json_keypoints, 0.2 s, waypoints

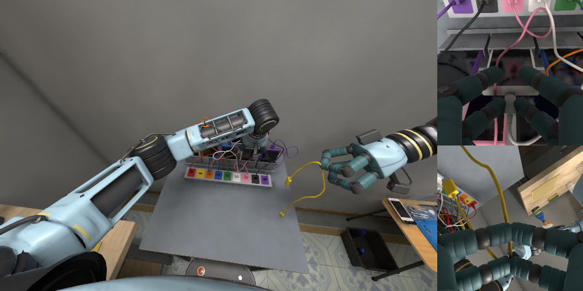R 331 -201 329, -16 78 -60, -84 21 49, 0, tips 19 -3 107, 19 5 108, -19 5 108, -19 -5 108. L 531 -75 174, 31 -3 -95, 3 100 -2, 15, tips 19 16 131, 19 -15 131, -19 -12 130, -19 12 130. Base. Camera 129 9 624, 66 8 -74, 13 -99 0
{"right": {"points": [349.5, -294.9, 400.7, 339.0, -203.0, 323.6, 322.1, -198.8, 333.5], "thumb": [18.6, -3.4, 106.9], "index": [18.6, 5.1, 107.7], "middle": [-18.6, 5.0, 108.2], "ring": [-18.6, -5.4, 108.4]}, "left": {"points": [494.3, -71.1, 288.5, 531.8, -57.2, 174.1, 530.7, -92.2, 174.8], "thumb": [19.0, 15.8, 131.1], "index": [18.6, -15.4, 131.0], "middle": [-18.6, -11.6, 130.1], "ring": [-18.6, 11.7, 130.4]}, "base": [0.0, 0.0, 0.000]}

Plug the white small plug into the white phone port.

{"right": {"points": [350.6, -295.4, 400.3, 340.0, -203.5, 323.2, 323.1, -199.3, 333.1], "thumb": [18.6, 12.4, 90.2], "index": [18.6, -17.9, 78.6], "middle": [-18.6, -18.4, 78.4], "ring": [-18.6, 18.3, 78.4]}, "left": {"points": [496.2, -72.6, 281.5, 532.3, -57.5, 166.6, 532.1, -92.8, 167.4], "thumb": [19.0, 15.7, 131.2], "index": [18.6, -15.3, 131.1], "middle": [-22.6, 0.6, 125.3], "ring": [-16.6, -1.3, 125.1]}}
